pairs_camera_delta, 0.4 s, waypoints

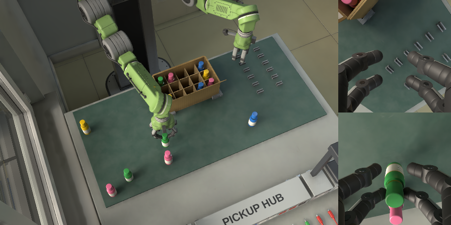R -20 84 1678, 5 47 88, 99 -14 2, 31, tips 19 -23 146, 18 23 147, -18 17 147, -18 -18 147. L 312 -253 1721, 5 47 88, 37 -83 42, 30, tips 18 23 147, 18 -23 147, -18 -24 147, -18 24 147. Base. Camera 1647, -4 -47 -88

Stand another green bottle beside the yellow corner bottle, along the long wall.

R: position x=-13 y=-61 z=-55 rotation rx=-0.1 ry=+0.7 rz=+1.2 grip=+1 thumb thumb_x=+0 thumb_y=+0 thumb_z=+0 index index_x=+0 index_y=+0 index_z=-1 middle middle_x=+0 middle_y=-12 middle_z=-5 ring ring_x=+0 ring_y=+12 ring_z=-4 | L: position x=+0 y=+0 z=+0 rotation rx=+0.0 ry=+0.0 rz=-0.1 grip=+1 thumb thumb_x=+0 thumb_y=+1 thumb_z=+0 index index_x=+0 index_y=-1 index_z=+0 middle middle_x=+0 middle_y=+0 middle_z=+0 ring ring_x=+0 ring_y=+0 ring_z=+0
